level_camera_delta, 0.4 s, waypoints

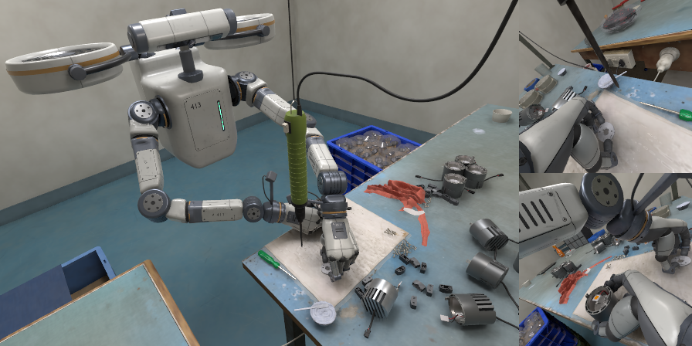R 127 581 698, 66 40 63, 69 1 -73, 51, tips 15 14 124, 24 80 125, 6 81 125, -10 40 63, -21 39 57. L 103 617 502, -14 99 -2, -12 0 99, 18, tips 17 -23 107, 17 -68 108, 6 -44 71, -10 -40 63, -21 -39 57. Camera 614, -6 52 85, 99 11 0

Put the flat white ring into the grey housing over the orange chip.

R500500500500500500485t500508499i500495500m500495499r500500496l501501497 L503451520500489500497t500499499i501503499m500500496r500499497l500499497
